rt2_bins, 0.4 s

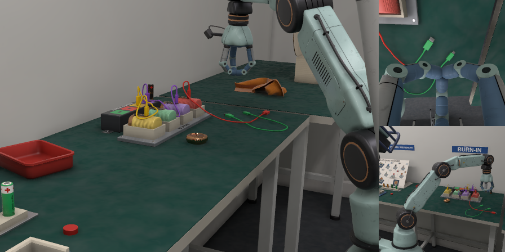R 446 -417 124, 3 -6 -100, -47 -88 4, 0, tips 0 -7 133, 7 4 133, -7 4 133. Base. Camera -85 1070 381, 40 -88 -26, -91 -42 3

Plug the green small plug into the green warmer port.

0 121 117 122 140 125 72 255 128 128 128 128 128 128 128 128 128 128 128 128
